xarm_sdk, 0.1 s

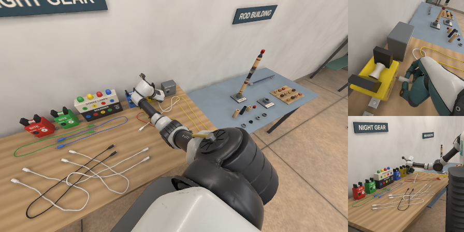R 555 -508 35, 41 -7 -91, -43 -89 -12, 1, tips 18 35 106, 19 56 108, 6 45 63, -10 43 56, -22 42 51. Base. Head -51 49. Camera 50 -65 627, 40 -51 -76, -78 -62 1
arm.set_servo_cartesian([554.6, -508.1, 35.4, -172.4, -23.3, -28.9])
arm.set_gripper_position(8)
arm.move_thumb(18.2, 34.6, 105.8)
arm.move_index(19.2, 56.4, 108.0)
arm.move_middle(6.3, 44.6, 62.5)
arm.move_ring(-10.3, 43.0, 56.0)
arm.move_little(-22.0, 41.9, 50.7)
base.move(0.0, 0.0, 0.0)
head.move(-51.4, 48.6)

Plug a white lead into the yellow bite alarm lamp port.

arm.set_servo_cartesian([555.1, -508.4, 34.4, -172.0, -23.8, -29.5])
arm.set_gripper_position(0)
arm.move_thumb(20.2, 47.6, 99.8)
arm.move_index(21.2, 44.4, 101.0)
arm.move_middle(6.3, 44.7, 63.0)
arm.move_ring(-10.4, 43.3, 55.9)
arm.move_little(-21.5, 41.7, 50.9)
base.move(0.0, 0.1, 0.0)
